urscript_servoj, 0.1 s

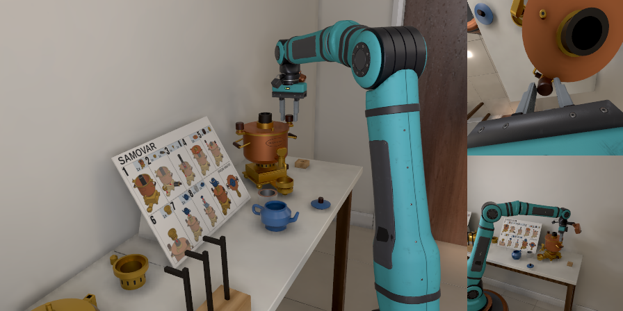R joints 36 11 87 0 82 38, 636 -418 220, 0 0 -100, 96 27 0, 35. Camera -110 721 564, 63 -70 -33, -76 -65 -4
servoj([0.6291, 0.1933, 1.5105, 0.0017, 1.4367, 0.6658])
rq_move(174)

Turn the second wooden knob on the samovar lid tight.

servoj([0.6299, 0.1904, 1.5135, 0.0031, 1.4300, 0.0364])
